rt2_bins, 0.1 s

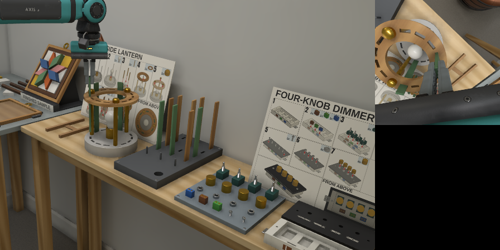R 613 -161 239, 0 0 -100, -68 73 0, 5. Camera -409 -1043 619, 83 42 -36, 47 -88 7

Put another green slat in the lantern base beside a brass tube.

0 128 128 122 128 128 128 255
